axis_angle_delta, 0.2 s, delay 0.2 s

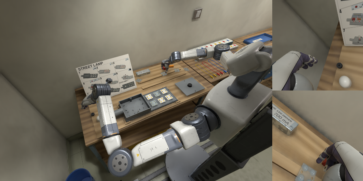R 655 -209 67, 0 0 -100, 98 -20 0, 31, tips 15 15 125, 15 79 126, 7 43 74, -10 40 66, -22 39 60. L 542 513 201, 0 0 -100, -83 -55 0, 96, tips 15 12 123, 21 -106 124, 4 -106 125, -13 -107 122, -28 -104 102. Base. Camera -17 581 854, 57 -39 -72, -59 -80 -4

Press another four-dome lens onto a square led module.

right position: 0.0 0.1 -2.8; rotation: -0.50 -0.87 -0.02 0.5; gripper: 3.1; thumb: 0.0 -0.1 0.0; index: 0.0 0.0 0.0; middle: 0.0 0.0 0.0; ring: 0.0 0.0 -0.1; little: 0.0 0.0 0.0
left position: 0.0 0.0 0.0
base: 0.0 0.0 0.0
